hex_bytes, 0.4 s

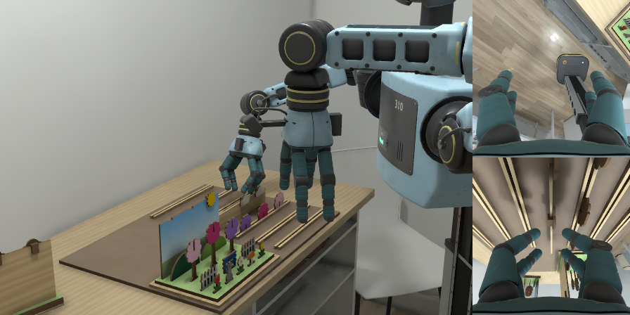R 5 580 1606, -19 93 -32, 86 -1 -52, 31, tips 19 -23 131, 19 24 131, -19 24 131, -19 -23 131. L 99 341 902, 0 100 0, -12 0 99, 112, tips 19 66 131, 19 -66 131, -19 -66 131, -19 66 131. Base. Camera 676, 0 30 95, 100 1 0

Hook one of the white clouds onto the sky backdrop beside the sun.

86281B8FA8147F87F7D9A80186B8008007A37FF8007BE801800847802800800800800800800000800800800800800800800800800800800800800800800
